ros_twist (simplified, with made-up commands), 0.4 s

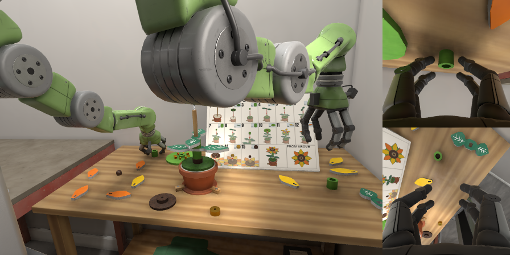R 540 -395 179, 0 0 -100, -77 -64 0, 54, tips 18 -35 147, 18 35 147, -18 35 147, -18 -34 146. L 717 285 31, 58 27 -77, -42 91 0, 45, tips 19 31 147, 18 -31 147, -18 -31 147, -18 31 147. Base. Camera -149 -307 402, 88 40 -26, 39 -92 -7

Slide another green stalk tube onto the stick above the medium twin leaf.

right_twist: {linear: {x: 0.000, y: 0.000, z: 0.000}, angular: {x: 0.00, y: 0.00, z: 0.00}}
right_gripper: {position: 0.054}
right_thumb: {thumb_x: 0.000, thumb_y: 0.000, thumb_z: 0.000}
right_index: {index_x: 0.000, index_y: 0.000, index_z: 0.000}
right_middle: {middle_x: 0.000, middle_y: 0.000, middle_z: 0.000}
right_ring: {ring_x: 0.000, ring_y: 0.000, ring_z: 0.000}
left_twist: {linear: {x: 0.000, y: 0.000, z: 0.000}, angular: {x: 0.00, y: 0.00, z: 0.00}}
left_gripper: {position: 0.029}
left_thumb: {thumb_x: 0.000, thumb_y: -0.026, thumb_z: -0.005}
left_index: {index_x: 0.000, index_y: 0.028, index_z: -0.005}
left_middle: {middle_x: 0.000, middle_y: 0.028, middle_z: -0.005}
left_ring: {ring_x: 0.000, ring_y: -0.028, ring_z: -0.005}
cmd_vel: {linear: {x: 0.000, y: 0.000}, angular: {z: 0.000}}
